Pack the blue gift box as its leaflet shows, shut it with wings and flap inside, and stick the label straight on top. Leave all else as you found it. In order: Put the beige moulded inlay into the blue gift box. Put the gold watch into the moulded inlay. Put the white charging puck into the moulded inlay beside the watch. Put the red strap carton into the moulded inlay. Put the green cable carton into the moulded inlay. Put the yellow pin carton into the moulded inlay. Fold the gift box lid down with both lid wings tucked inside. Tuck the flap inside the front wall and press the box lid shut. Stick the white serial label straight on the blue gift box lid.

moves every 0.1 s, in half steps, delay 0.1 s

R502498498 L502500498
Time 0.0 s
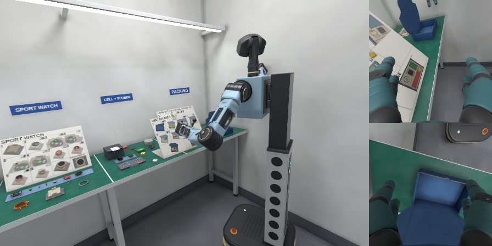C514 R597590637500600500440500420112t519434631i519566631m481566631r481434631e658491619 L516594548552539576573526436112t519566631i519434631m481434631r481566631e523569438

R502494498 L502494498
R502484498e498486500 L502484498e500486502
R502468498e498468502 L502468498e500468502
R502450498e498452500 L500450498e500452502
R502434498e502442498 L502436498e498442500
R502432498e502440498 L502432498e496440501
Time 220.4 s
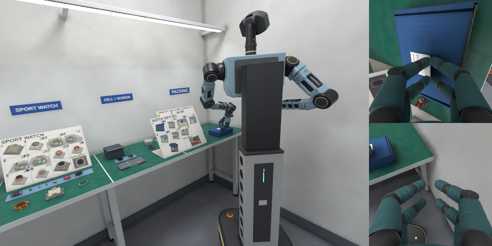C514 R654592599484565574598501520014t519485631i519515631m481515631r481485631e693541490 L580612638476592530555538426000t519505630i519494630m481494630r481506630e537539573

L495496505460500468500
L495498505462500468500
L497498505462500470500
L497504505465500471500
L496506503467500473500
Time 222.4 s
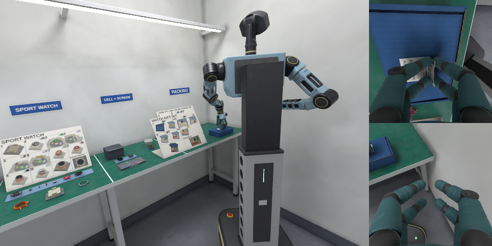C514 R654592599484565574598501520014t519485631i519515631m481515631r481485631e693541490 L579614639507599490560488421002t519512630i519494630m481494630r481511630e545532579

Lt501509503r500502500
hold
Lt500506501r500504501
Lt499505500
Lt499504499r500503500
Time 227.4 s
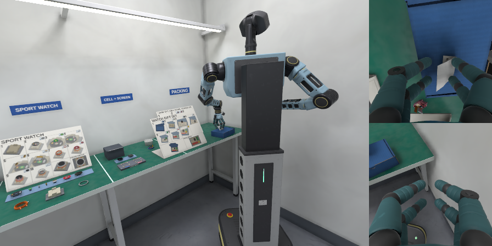C514 R654592599484565574598501520014t519485631i519515631m481515631r481485631e693541490 L571612642500600500561500420031t519541631i519494630m481495630r481541631e536534577

L504462485509500507500t500500499r500499500
L506432475514500512500t500503498i500498500m500498500r500502500
L507410468519500515500t500505499i500496500m500496500r500504500
L508402464521500517500
L510400464523500518500i500498500m500498500
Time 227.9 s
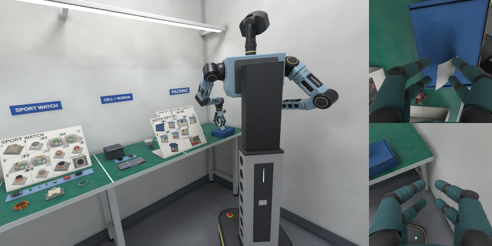C514 R654592599484565574598501520014t519485631i519515631m481515631r481485631e693541490 L572599638493599510560513421037t519544630i519492630m481492630r481543631e526536574

L511410468521500517500r500502500
L507438479
hold
L499488496r500501500
hold
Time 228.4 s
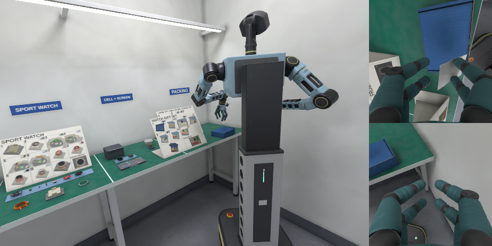C514 R654592599484565574598501520014t519485631i519515631m481515631r481485631e693541490 L573588634486597520559524423038t519545630i519491630m481492630r481545631e523535574

hold
L504502499505498505500t500497501i500500501m500499501r500500501
L509506503510498509500i500502501m500502501r500499500
L513510504512496512500
L513510506514496514500i500504501m500503501
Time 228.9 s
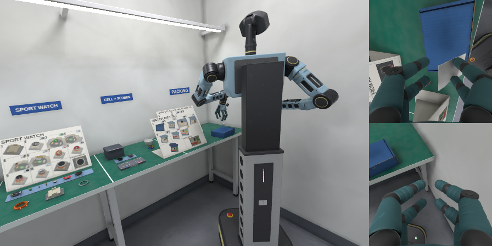C514 R654592599484565574598501520014t519485631i519515631m481515631r481485631e693541490 L574588635483596522559528424035t519543631i519492631m481492630r481545631e524535574

L513512506516496513500i500504500m500504500
L513512504516496513500t500496500i500503498m500503498r500494500
L513512504516496513500t500493500i500506496m500506497r500490500
L513510504514496514500
L513510506514496514500t500493500i500506498m500506498r500492500
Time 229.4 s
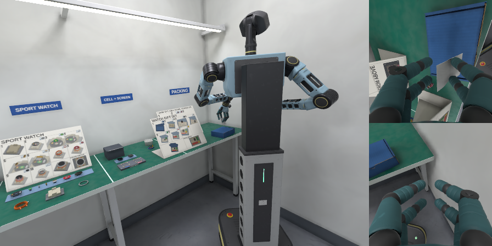C514 R654592599484565574598501520014t519485631i519515631m481515631r481485631e693541490 L577591636472590532557543430022t519537631i519498628m481498629r481537631e530536575

L513512506516496513500t500494500i500506499m500505499r500494500
L513512506516496513500t500494499m500505499r500495499
L513512504516496513500t500495499i500505499m500505499r500495499
L513512504514496514500t500496500i500505500m500505500r500495500
L513512504514496514500t500497500m500504500r500495500
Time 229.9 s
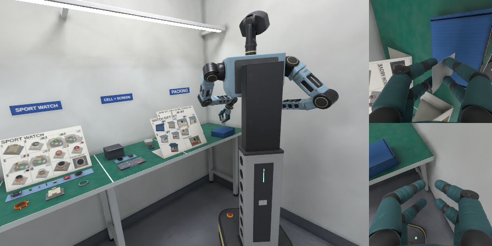C514 R654592599484565574598501520014t519485631i519515631m481515631r481485631e693541490 L580593638462583540555555437007t519529630i519505627m481505627r481529630e536537575

L513512506516496513500t500497500r500496500
L513512506516496513500t500496500r500496500
L513512506516496513500t500496500
L513510504516496511500r500497500
L513510504514496512500t500496499i500502499m500502499r500495499
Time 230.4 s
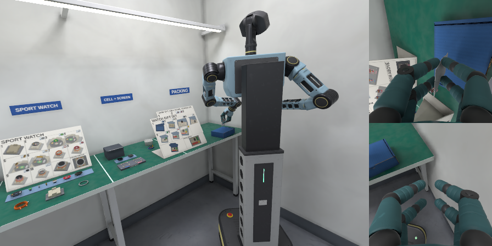C514 R654592599484565574598501520014t519485631i519515631m481515631r481485631e693541490 L582596640453575548551567445000t519524630i519507628m481507627r481524630e544537575

L513512504514496514500t500496499i500503498m500503498r500494499
L513512506514496514500t500495498i500504497m500504497r500493498
L513512506514498512500t500496499i500505497m500504497
L509506503512498508500
hold
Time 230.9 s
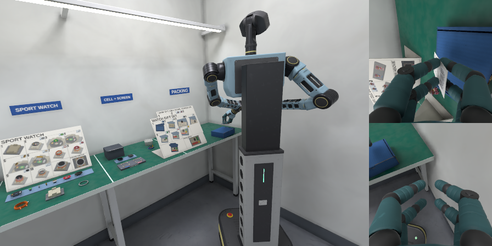C514 R654592599484565574598501520014t519485631i519515631m481515631r481485631e693541490 L585598641446565553546576454000t519521629i519508627m481508626r481521630e554537573

L500500498m500504498
hold
hold
hold
R498504498 L498504498
R498516498e500518502 L498516498e501512504
